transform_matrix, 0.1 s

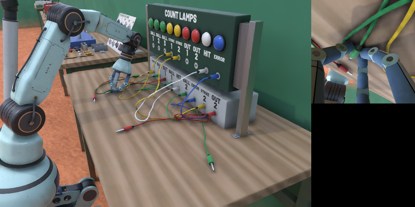R 381 186 14, -42 -10 -90, 34 -94 -5, 11, tips 0 -27 147, 3 2 146, -9 4 149. Base. Camera 113 -923 473, 35 83 -43, 91 -41 -3
matrix: 0.842 0.336 -0.422 0.381 0.325 -0.940 -0.098 0.186 -0.429 -0.054 -0.901 0.014; gripper: 0.011; thumb: 0.000 -0.027 0.147; index: 0.003 0.002 0.146; middle: -0.009 0.004 0.149
base: 0.000 0.000 0.000

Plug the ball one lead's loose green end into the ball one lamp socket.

matrix: 0.842 0.336 -0.423 0.381 0.325 -0.941 -0.101 0.186 -0.431 -0.052 -0.901 0.011; gripper: 0.000; thumb: 0.000 -0.026 0.147; index: 0.004 0.002 0.147; middle: -0.004 0.002 0.147
